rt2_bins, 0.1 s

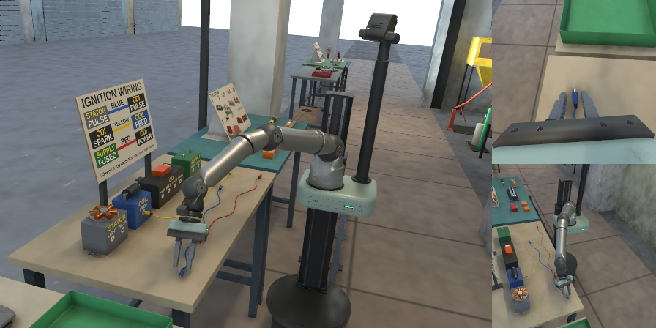R 793 -323 875, 57 8 -82, 16 -99 1, 29. Camera 1723 100 1585, -90 -25 -36, -29 96 6

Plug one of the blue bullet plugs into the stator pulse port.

0 127 128 124 128 128 128 189
